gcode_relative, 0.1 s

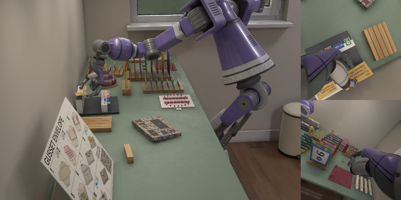R 394 -279 282, 2 14 -99, 81 58 10, 0, tips 33 78 94, 29 110 121, 5 40 64, -10 38 59. L 440 601 102, 40 72 -57, 50 35 79, 32, tips 15 -23 124, 24 -70 125, 6 -70 125, -10 -40 66. Base. Camera -805 1774 730, 55 -75 -37, -81 -59 -1

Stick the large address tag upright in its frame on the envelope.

T2 G91 G1 X1.7 Y-1.3 Z-1.7 A0.4 B0.4 C0.0 S32.1
